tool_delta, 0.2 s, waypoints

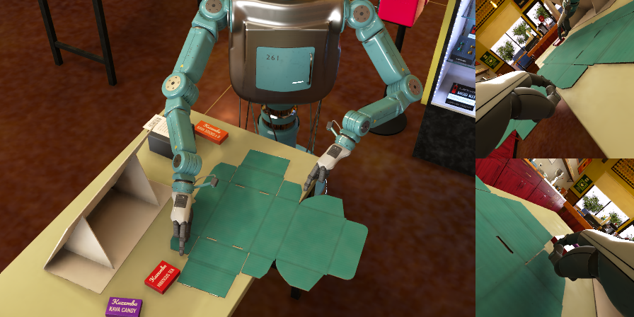R -170 1381 1048, -6 95 -32, -17 -33 -93, 0, tips 33 78 94, 29 110 122, 6 40 64. L 251 1382 1267, -19 95 -23, 60 30 74, 0, tips 33 -78 94, 29 -110 121, 5 -40 64. Base. Camera 1385, 0 71 71, 100 1 0

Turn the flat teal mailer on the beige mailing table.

R502492516501500499500t500500500i500499500m500500500 L498500514499500500500t500500500i500500500m500500500 B500500500
